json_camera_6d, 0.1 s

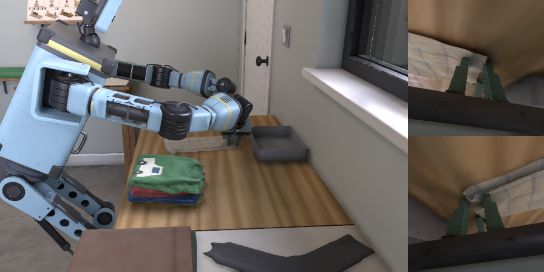R 115 25 1564, -6 62 78, -100 -1 -7, 23. L 101 -1 1634, 3 98 -17, 99 -1 13, 23. Base. Camera 602, 0 -93 -36
{"right": {"position": [0.115, 0.025, 1.564], "rotation": [0.035, 0.782, -0.622, -0.998, -0.008, -0.067], "gripper": 0.023}, "left": {"position": [0.101, -0.001, 1.634], "rotation": [-0.128, 0.176, 0.976, 0.991, -0.008, 0.132], "gripper": 0.023}, "base": [0.000, 0.000, 0.000]}

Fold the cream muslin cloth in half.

{"right": {"position": [0.113, 0.029, 1.565], "rotation": [0.035, 0.777, -0.629, -0.998, -0.009, -0.067], "gripper": 0.019}, "left": {"position": [0.099, 0.003, 1.634], "rotation": [-0.128, 0.167, 0.978, 0.991, -0.009, 0.132], "gripper": 0.019}, "base": [0.000, 0.000, 0.000]}
